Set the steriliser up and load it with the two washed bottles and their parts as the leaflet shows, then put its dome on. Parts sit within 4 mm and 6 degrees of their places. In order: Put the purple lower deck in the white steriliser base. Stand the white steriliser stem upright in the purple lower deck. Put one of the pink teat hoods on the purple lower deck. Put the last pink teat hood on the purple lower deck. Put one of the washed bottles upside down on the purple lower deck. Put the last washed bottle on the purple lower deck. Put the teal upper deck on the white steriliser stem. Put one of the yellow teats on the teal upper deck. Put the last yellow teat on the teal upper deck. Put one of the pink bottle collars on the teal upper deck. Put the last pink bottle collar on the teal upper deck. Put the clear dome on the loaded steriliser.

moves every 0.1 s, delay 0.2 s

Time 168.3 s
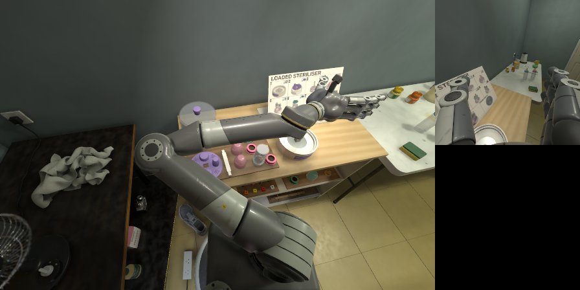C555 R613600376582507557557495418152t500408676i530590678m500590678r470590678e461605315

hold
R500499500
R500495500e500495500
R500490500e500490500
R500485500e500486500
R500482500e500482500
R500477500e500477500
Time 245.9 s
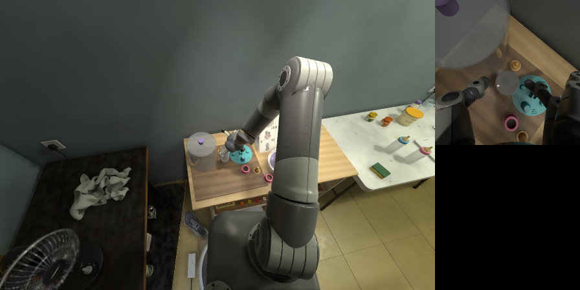C555 R514721400467589533566497575072t500451675i530623659m500546678r470622659e553568345

R501516501
R500511499
R501505500
R500501500
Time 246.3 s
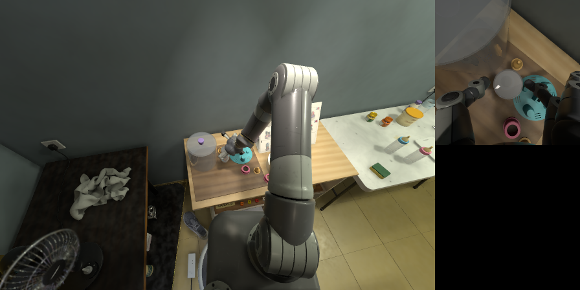C555 R514729400467589533566497575072t500451675i530623659m500546678r470622659e549574348

hold
hold
Rt500504500i500502498m500496500r500502498
Rt500512500m500488500
R500500500t500504500i500501499m500494500r500502498
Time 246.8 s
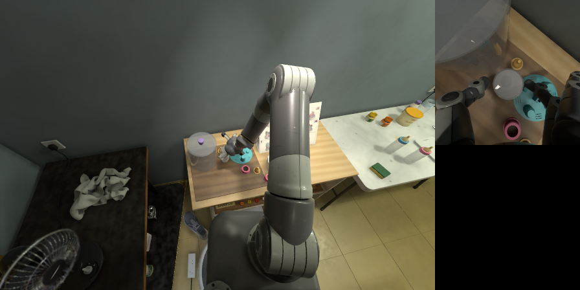C555 R514729400467589533566497575071t500452675i530623659m500546678r470622659e549574349

Rt500502500i500503498m500498500r500503497
Rt500505500m500496500
Rt500505500
hold
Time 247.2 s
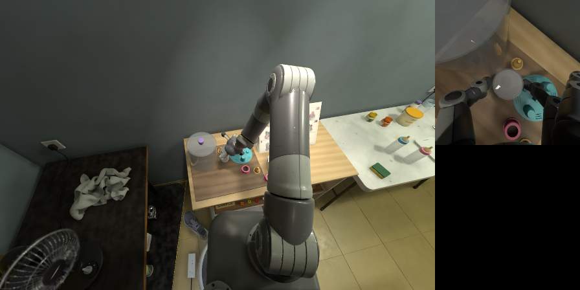C555 R514729400467589533566496575055t500459676i530624658m500538678r470621660e549574349

Ri500500501m500494499r500503497
Rt500508498i500494505m500485496r500500499
Rt500514497i500493506m500476494r500496503
R500499500t500515497i500490508m500477494r500494505
R500494500t500517496i500494505m500476493r500495504
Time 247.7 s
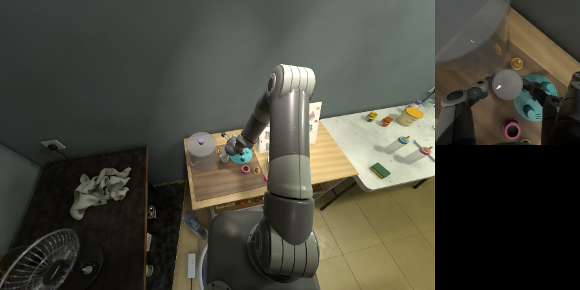C555 R514729400467589533566496575052t500460676i530620661m500536677r470618663e549574349

R500489500i500496503m500477494r500496502
R500483500i500498501r500497502
R500480500i500498501r500497502
R500483500i500498501r500494504
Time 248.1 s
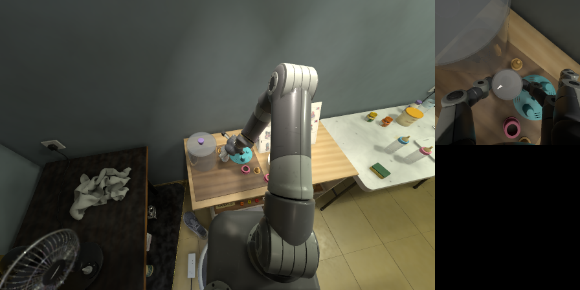C555 R514726400467589533566496575051t500461676i530610669m500535678r470609669e551570346

R500488500i500495503r500496503
R500494500
Ri500495503r500501499
Rr500502498
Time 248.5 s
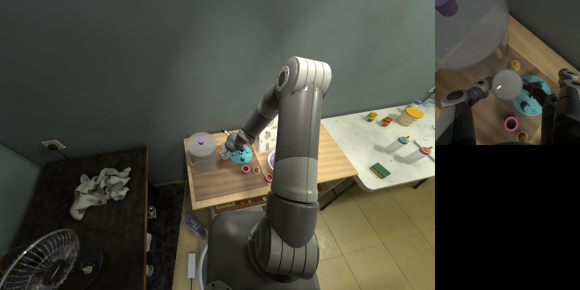C555 R514719400467589533566496575051t500461675i530606671m500535678r470606672e554566344

hold
R502499500i500498501r500497502
R508496501500501500500r500494503
R517492502500504500500
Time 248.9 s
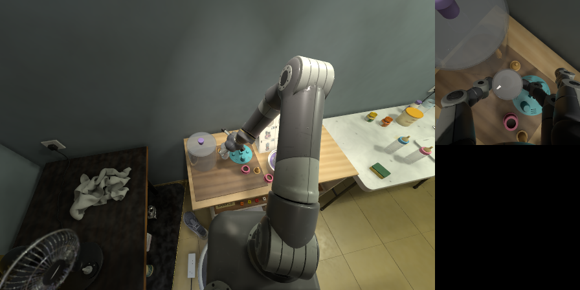C555 R514719400467589533566496575051t500461675i530603673m500535678r470607670e554566344

R529486504500509500500e510488489
R539483505500513500500i500498501r500496502
R544482506500516500500
R547483505500518500500r500496502
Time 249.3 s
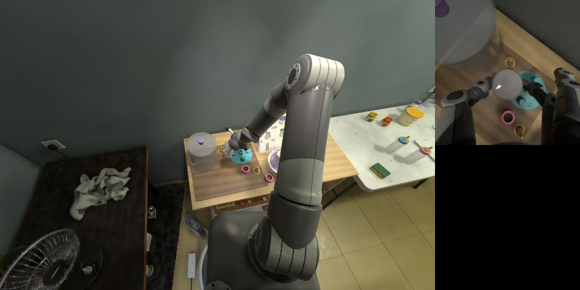C555 R524714401471589536573496568051t500461675i530601674m500535678r470600674e559561339

R546485504500519500500
R544486504500519500500
R543487503500519500500
R541488503500519500500i500499500r500498500
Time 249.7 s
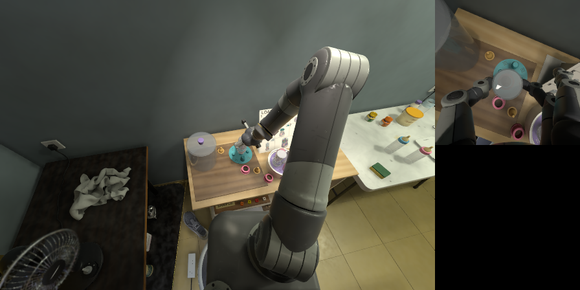C555 R544707404481588543589497546051t500461675i530600675m500535678r470596676e564555333

R540488503500519499500e492491494
R539488503500518499500e491492495
R539488504500518499500i500497501e494493495
R540489503500519500500
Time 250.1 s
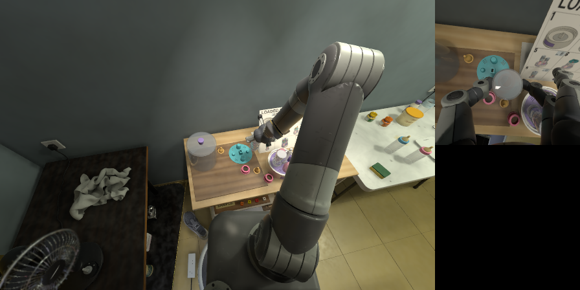C555 R563702405494589546598497519051t500461675i530598675m500535678r470594676e563551330

R540490502500519500500
R540489502500519499500
R541489502500519499500
R541491500500519499500
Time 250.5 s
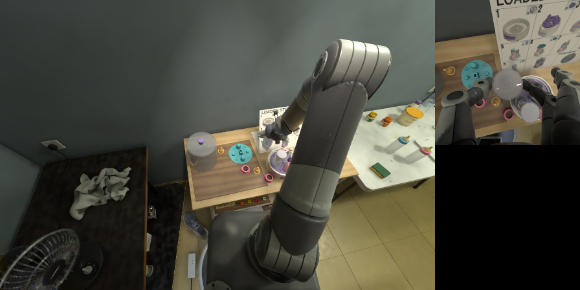C555 R581697406507589546599497490051t500461675i530596676m500535678r470594676e563550328

R544493498500519499500
R544495495500518500500
R543500490500518500500
R540507483500517499500
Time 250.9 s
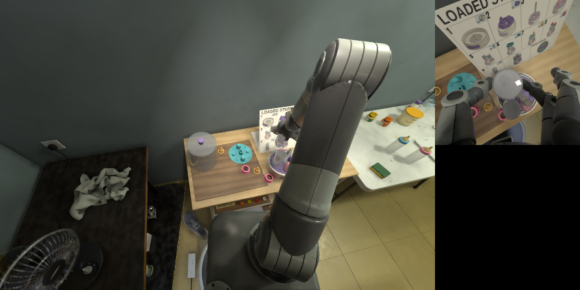C555 R600693406520589542592497462051t500461675i530596676m500535678r470594676e564550327

R527515477500515499500
R515521472500513499500
R509519476500509499500
R505513484500505499500
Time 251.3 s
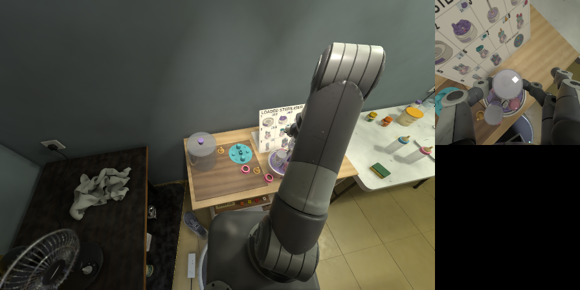C555 R616699396530589535579498439051t500461675i530596676m500535678r470594676e562554332

R503506492500503499500
hold
hold
hold
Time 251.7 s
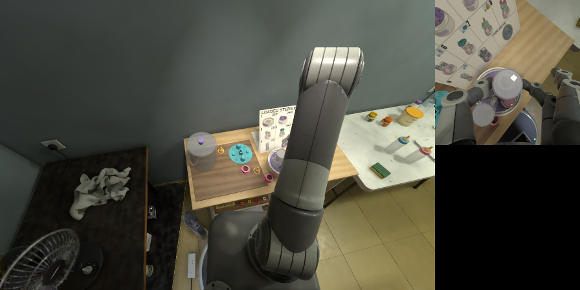C555 R617703391533588534575497434051t500461675i530596676m500535678r470594676e559556334

R500505501
R499510502
R499513502
R500513501
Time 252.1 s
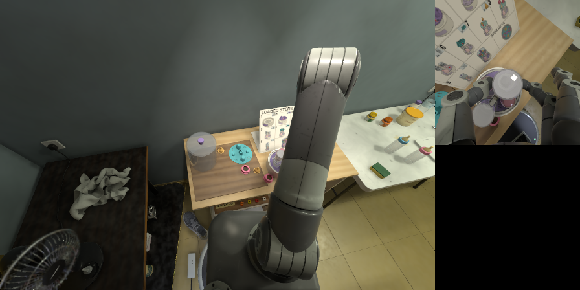C555 R617705392533588533575497434051t500461675i530596676m500535678r470594676e559558336

R500514499e498512510
R500515499e497513510
R500516500e498514510
R500515500e499513509
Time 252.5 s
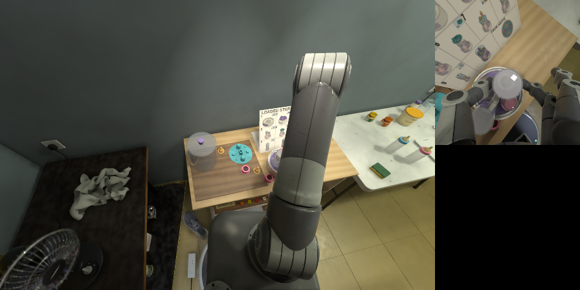C555 R617710392533588533575497434051t500461675i530596676m500535678r470594676e558563340

R500512500e499510507
R500509500e499509506
R500504500
R499501500
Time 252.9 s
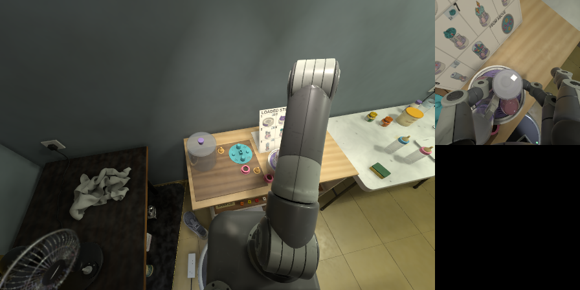C555 R617716392533588533575497434051t500461675i530596676m500535678r470594676e558567344

hold
hold
Rt500512498i500499500m500482496
Rt500504499m500494499
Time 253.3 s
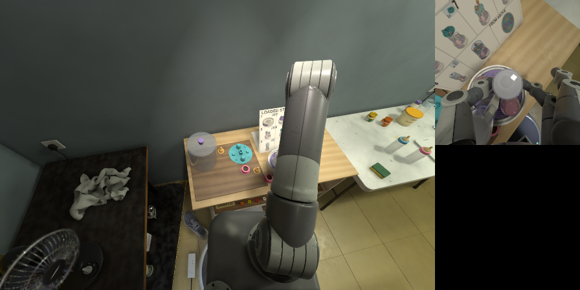C555 R617717392533588534575497434051t500461675i530596676m500536678r470594676e558568344

Rt500499500i500501500m500501500
Rt500498500i500501500m500502500
Rt500497500m500502500
Rt500496500m500503500
Rt500495500i500514492m500505500r500514493
Ri500517490m500504500r500520489
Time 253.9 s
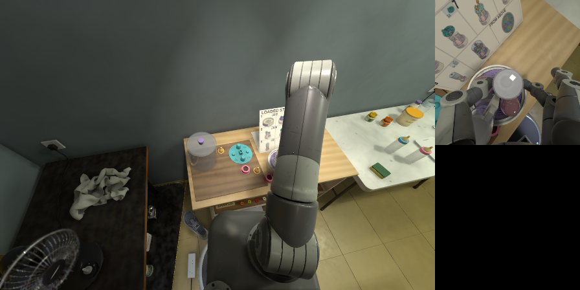C555 R617717392533588534575497434057t500459675i530596676m500539678r470594676e558568344

Rt500498500i500516490m500502500
Ri500514490r500514490
Ri500511492r500511492
R500499500i500509493r500509493
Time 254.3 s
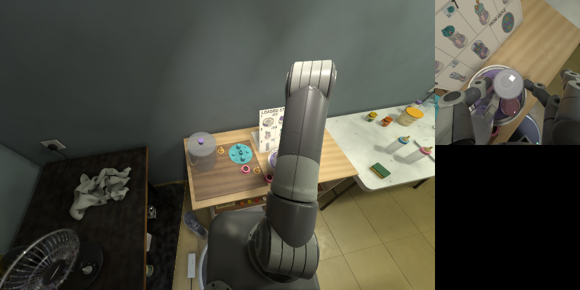C555 R617717392533588534575497434064t500455675i530613666m500543678r470613666e558568344

R500498500i500505496r500505496
R500494500r500503498
R500489500
R500484500i500501499
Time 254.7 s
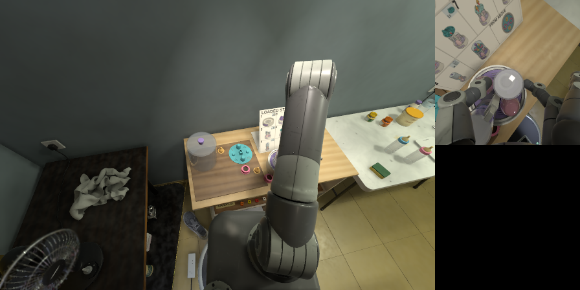C555 R617717392533588534575497434064t500455675i530623658m500543678r470623658e558567343

R500481499
R500483499r500502498
R500488500r500502498
hold
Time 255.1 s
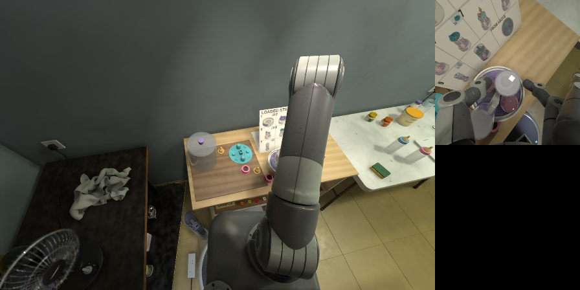C555 R617709392533588534575497434064t500455675i530624657m500543678r470623659e558561339

hold
Rr500503497
hold
R499499500t500504500m500496500r500502498
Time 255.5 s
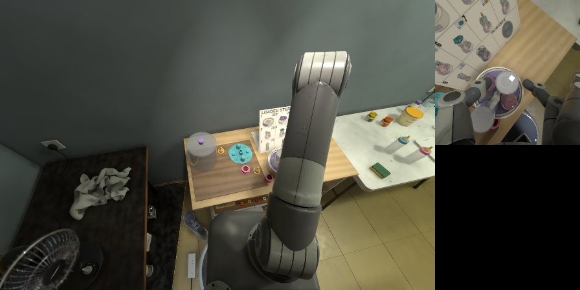C555 R617707392533588534575497434064t500455675i530625657m500543678r470623659e558560338

R494495504t500512500m500488500
R486490509500499500500m500488500
R476483516500496500500t500511500m500488500
R467479521500492500500t500503500i500499501m500495499
R461479524500488500500t500512497i500495504m500481494r500500499
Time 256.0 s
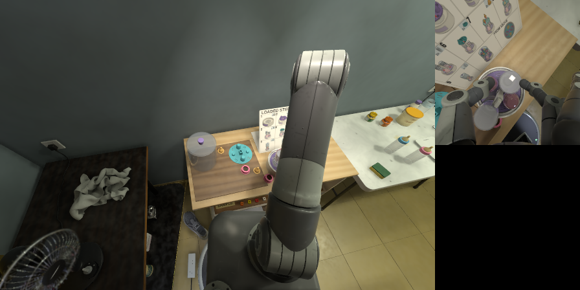C555 R613704395532588534576497436044t500465676i530625657m500532678r470622660e554557336

R457482524500486499500t500502500i500501500m500499500r500503497
R454491524501485499500t500511497i500498502m500485496r500502498
R452501521501485500500t500500502i500503498m500506503r500506495
R452511519500484500500t500504500i500499501m500494499r500504497
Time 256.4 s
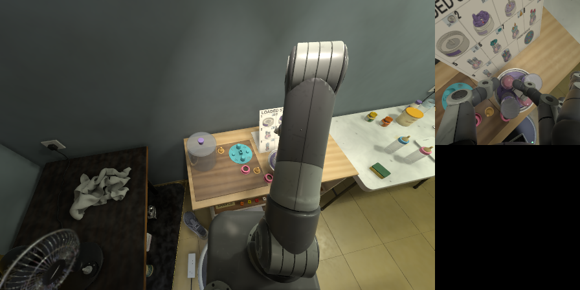C555 R595696405526588540587496451026t500472674i530623658m500521676r470619662e547552333

R453519516501484500500t500497502i500501499m500509503r500505496
R454526511501484500500i500501499e480518516
R457531506501483500500t500497501
R459536502501484500500
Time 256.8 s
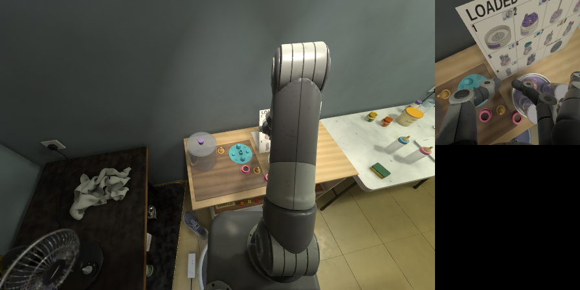C555 R573702413517587546596496473024t500474675i530623658m500521677r470624658e540557338

R463539499501485500500r500502498
R466541496501486500500
R468542494501488500500e475535517
R470540493501491500500e471536514
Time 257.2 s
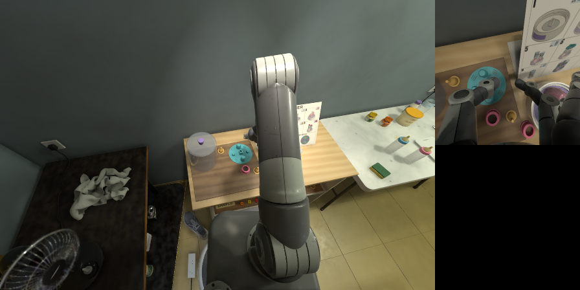C555 R554720413504587549600495499031t500472676i530625657m500526678r470623659e532569346

R473536494501495500500r500503497e475534511
R481527495
R489517497
R495508498500500500500
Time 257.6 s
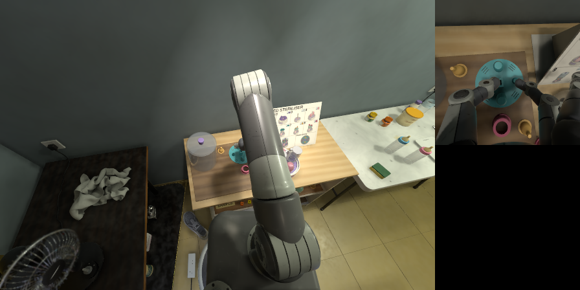C555 R543735411500587550600495508031t500472676i530625657m500526678r470623659e521583351

hold
R500500500
hold
R500501500
R500506500
R500511500
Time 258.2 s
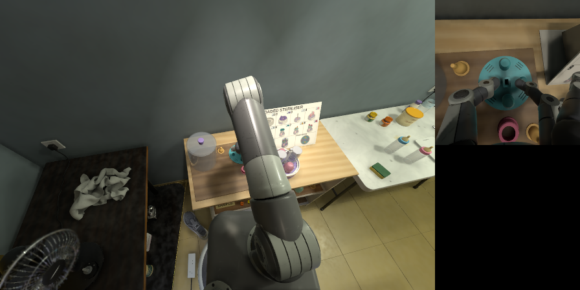C555 R541738411500587550600495508031t500472676i530625657m500526678r470622659e520585351

R500516501
R500519501
R500516500
R500511499
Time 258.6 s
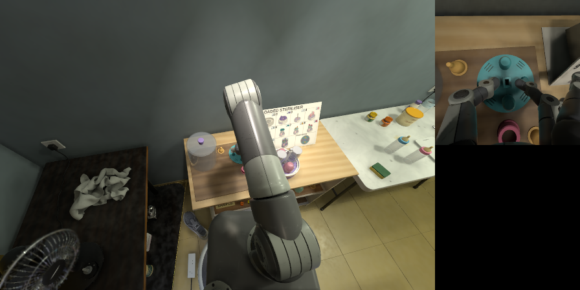C555 R541744411500587550600495508031t500472676i530625657m500526678r470622659e520591353

R500505499
R500502500
Re494502499
hold
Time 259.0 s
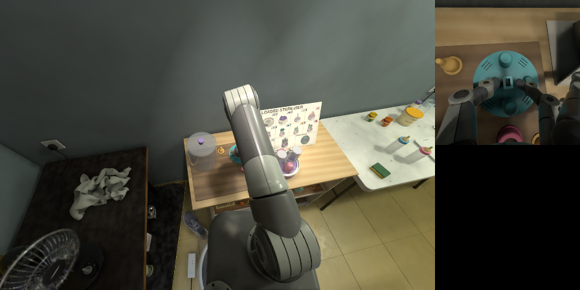C555 R541748411500587550600495508031t500472676i530625657m500526678r470622659e519594354

hold
Rt500504500m500496500r500502498
hold
Rt500508498i500497502m500488496r500501499
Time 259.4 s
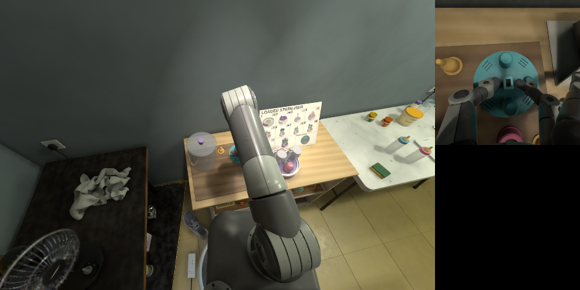C555 R540748411500587550600495508031t500472676i530625657m500526678r470622659e518595354

Rt500503500i500500499m500497500r500503497
Rt500504501i500501499m500500501
Rt500506498i500501500m500491497r500503497
Rt500517493i500497503m500474488r500499500
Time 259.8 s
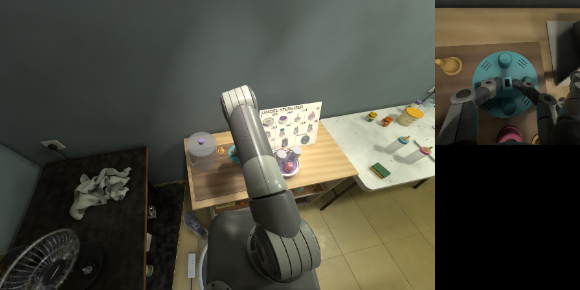C555 R541748411500587550600495508019t500477675i530623658m500520677r470621660e518595354

Rt500526487i500493506m500461478r500496503
R501499500t500526487i500493506m500461478r500494505
R501494500t500527487i500492506m500460478r500495504
R500488500i500492506r500496502
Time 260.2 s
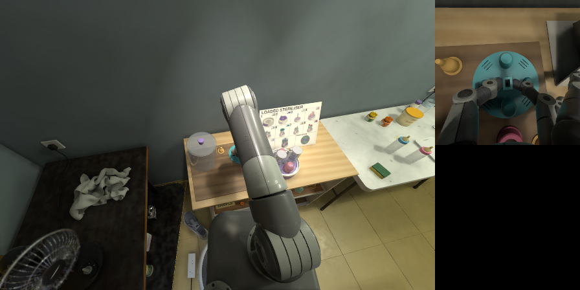C555 R541748411500587550600495508014t500480675i530620661m500517676r470614666e518595354

R499483500i500492506r500497502
R500480499i500492505r500497502
R500482500i500492505r500494503
R500488500i500493504r500496502
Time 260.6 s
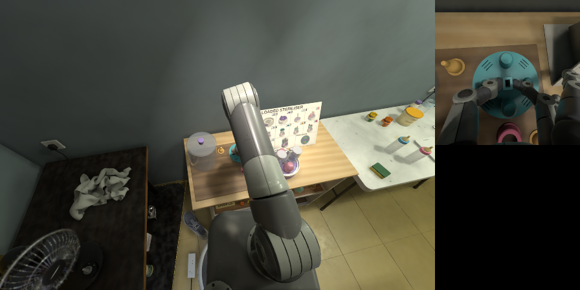C555 R541742411500586550600495508013t500481675i530611668m500517676r470609669e519588352

R500494500i500493504r500497502
Rr500495503
hold
Ri500497501r500498501
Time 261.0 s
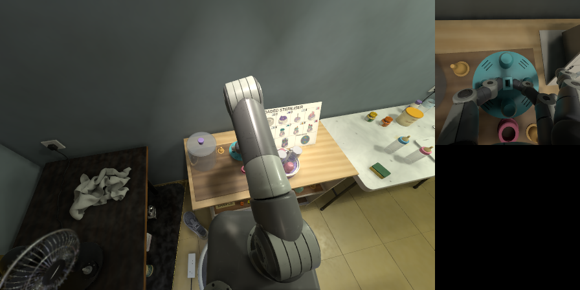C555 R541738411500587550600495508013t500481675i530601674m500517676r470603673e520585351

R500499500r500499500
R503495499500503500500i500497501
R507489497500506500500i500497501r500498500
R511483495500511500500r500497501
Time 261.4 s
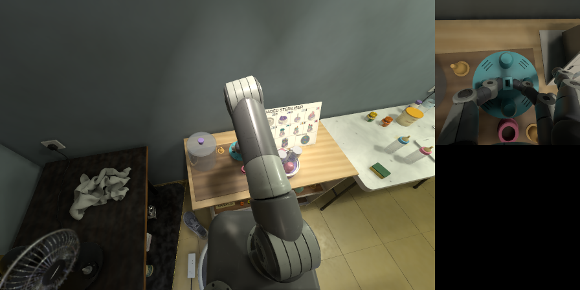C555 R541738411500587550600495508013t500481675i530597675m500517676r470600674e520584351

R514479494500515500500r500496502
R514478493500517499500
R514478494500518499500
R514479495500519500500
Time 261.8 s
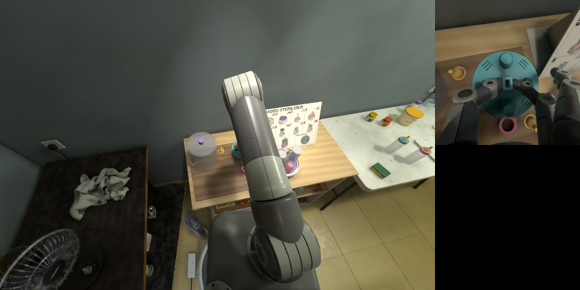C555 R546730409509587549599495489013t500481675i530595676m500517676r470596676e516577347

R513480495500519500500
R513481495500519499500
R513481495500519499500
R511481496500519499500
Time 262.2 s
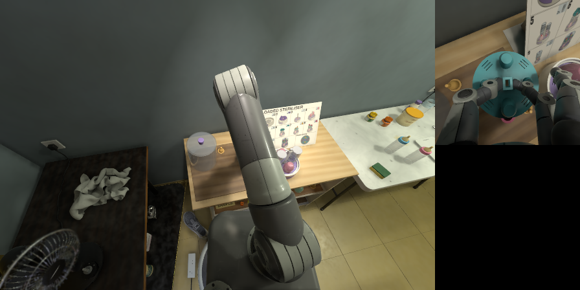C555 R552721406523587545592496462013t500481675i530595676m500517676r470595676e510571341

R512482496500519499500
R512482496500519500500
R513482496500519500500
R513481496500519499500
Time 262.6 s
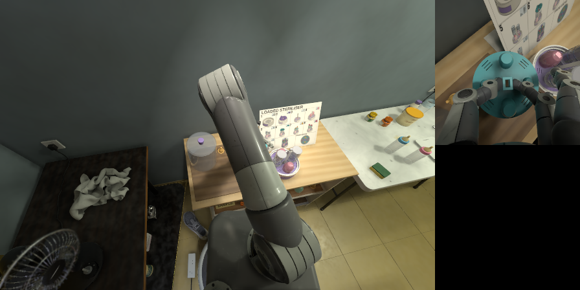C555 R559712403536587535575496434013t500481675i530595676m500517676r470595676e502569336

R513481496500519499500e484503492
R513481496500519499500e488502494
R516481495499518499500e489504496
R516481495499518500500e491504497
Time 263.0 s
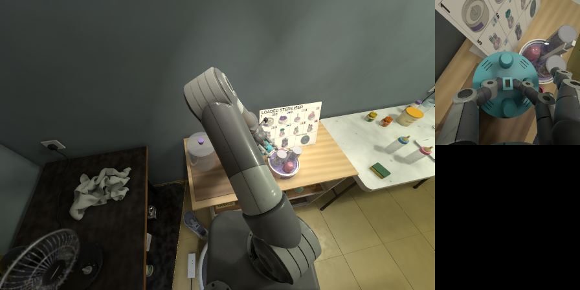C555 R564704402543587525556496417013t500481675i530595676m500517676r470595676e496569333

R517480495500519500500e494504499
R517480495500518499500e497503500
R517482494500515499500e500502501
R514486495500511500500
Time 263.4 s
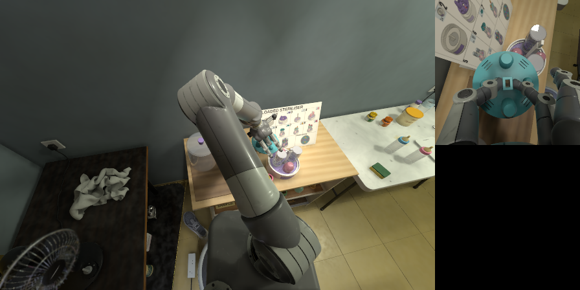C555 R571696399548587511530496405013t500481675i530595676m500517676r470595676e494570332

R510490496500507500500
R506495498500504499500
R502498500
hold
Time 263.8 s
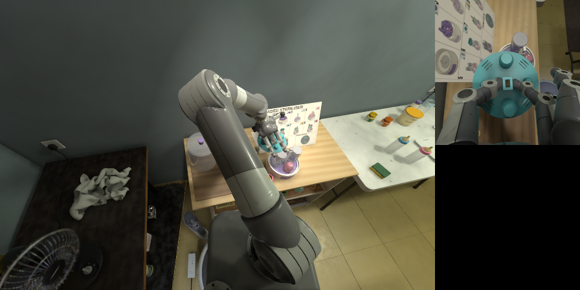C555 R577690397549587504516496401013t500481675i530595676m500517676r470595676e494570332

hold
R508500497
R516500495
R526500492
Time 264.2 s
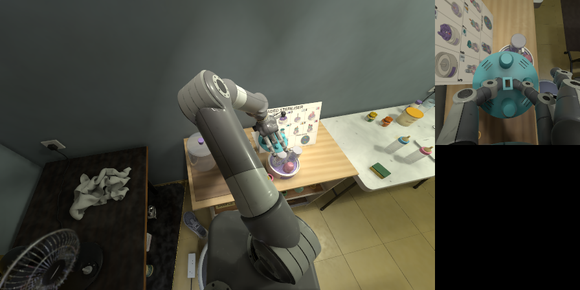C555 R577690397550586504515496401013t500481675i530595676m500517676r470595676e495570333

R534500490
R538500489500500501500
R538500489
R534503490
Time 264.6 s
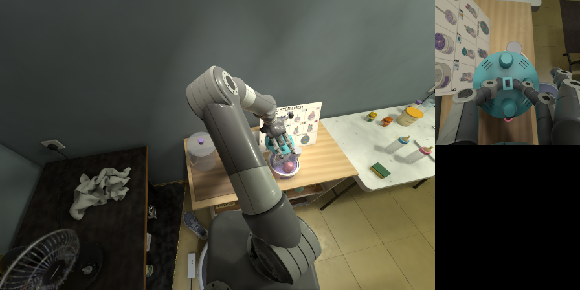C555 R592691392550587504515496401013t500481675i530595676m500517676r470595676e504568336

R527507492
R516513495
R506516498
R501514499
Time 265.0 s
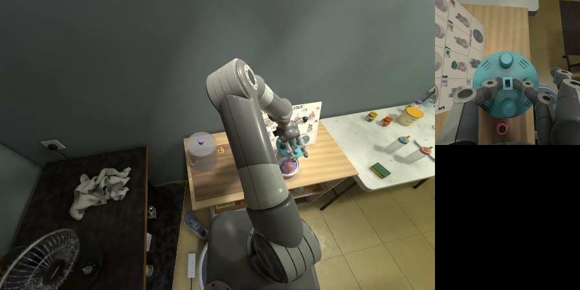C555 R603693389549587504515496401013t500481675i530595676m500517676r470595676e513568340

R500509500
R500508500
R500510499
R499511500
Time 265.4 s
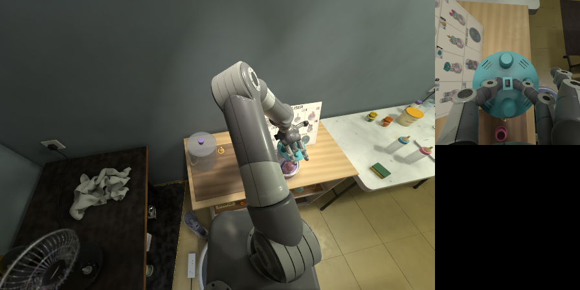C555 R604699389550587504515496401013t500481675i530595676m500517676r470595676e513571343

R499509500
R500505500
hold
hold
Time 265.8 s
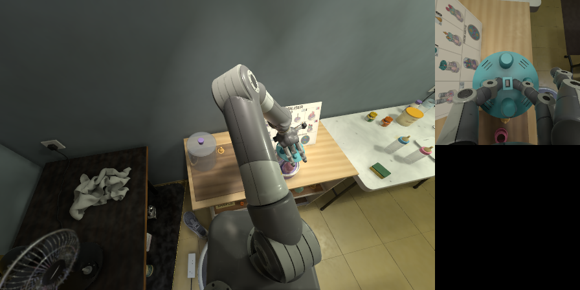C555 R604703389550587504515496401013t500481675i530595676m500517676r470595676e513574344

Rt500521491m500470485
R500500500t500507497m500489496
Rt500499500m500501500
Rt500498500m500501500
Rt500497500m500502500
hold
R500498500t500496500i500502499m500503500r500502499
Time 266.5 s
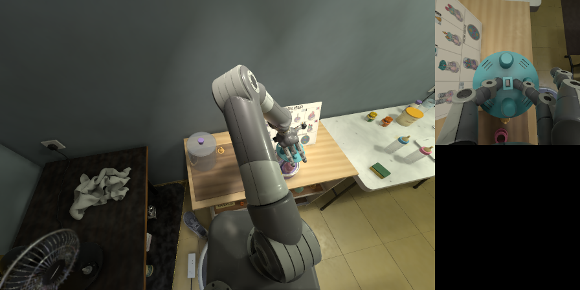C555 R604703389550587504515496401018t500478675i530595676m500520677r470595676e513574344

R500491500t500489501i500515492m500511501r500515491
R499483499t500489501i500517491m500511501r500517491e500487493
R491481497499499500500i500516490m500509501r500516490
R480486494499497500500i500515489r500515489
